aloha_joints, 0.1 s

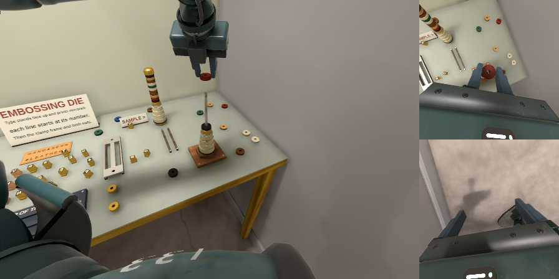R joints 2 20 -130 18 14 3 -121, -32 -372 320, -19 -4 -98, -81 58 13, 110. L joints 134 42 -113 104 -86 80 71, 515 201 1113, 50 10 -86, 20 -98 0, 29. Torso joints 341. Base. Head 21 42. Camera 107 30 1276, 69 27 -67, 36 -93 0
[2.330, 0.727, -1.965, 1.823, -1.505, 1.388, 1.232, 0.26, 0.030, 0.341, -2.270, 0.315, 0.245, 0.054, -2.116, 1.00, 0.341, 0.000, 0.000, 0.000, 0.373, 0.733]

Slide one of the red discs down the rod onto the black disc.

[2.334, 0.729, -1.969, 1.876, -1.511, 1.394, 1.297, 0.18, 0.034, 0.347, -2.265, 0.326, 0.243, 0.048, -2.120, 1.00, 0.341, 0.000, 0.000, 0.000, 0.372, 0.731]
